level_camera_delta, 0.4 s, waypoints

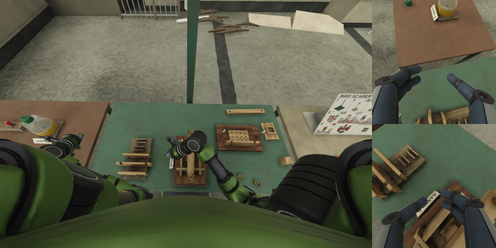R -79 705 223, -33 86 38, 68 -6 73, 25, tips 0 -22 146, 12 21 147, -12 21 147. L -559 632 204, -51 85 16, 31 0 95, 50, tips 0 34 145, 12 -33 146, -12 -33 147. Base. Head 0 62. Camera 875, 0 88 47, 100 0 0

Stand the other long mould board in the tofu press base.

R496500498500500500501t500500500i500500500m500500500 L496501497500500500501t500499500i500500500m500501500 B478521583
